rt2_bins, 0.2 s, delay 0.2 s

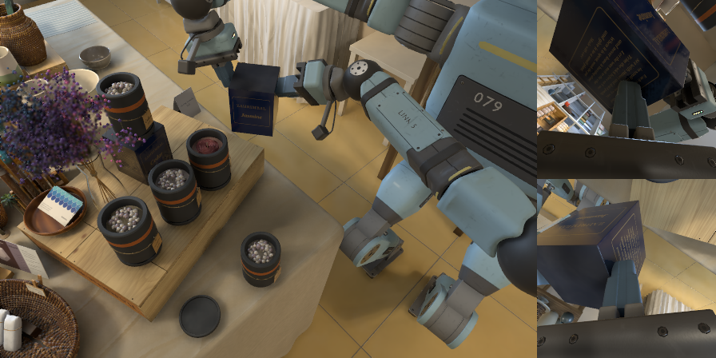R 472 -482 1068, -21 25 -95, 59 -74 -33, 0. L 396 -391 1058, 40 -84 -37, 62 -5 78, 0. Camera 841 47 1515, -43 -46 -78, -75 67 2

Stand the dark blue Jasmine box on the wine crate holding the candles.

0 134 120 112 129 128 112 255 140 123 112 127 128 111 255
